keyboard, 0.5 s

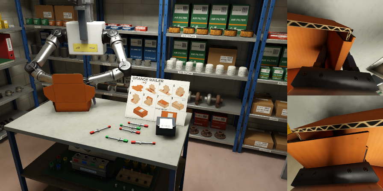R -631 732 1534, -28 96 -3, 96 28 8, 67. L -391 727 1553, 24 97 2, 97 -24 7, 43. Base. Camera 759, 1 39 92, 100 -2 0

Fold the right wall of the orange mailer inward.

R> d13 r28 w1 i1 l13 x27 L> a12 r24 s1 k1 j13 x2
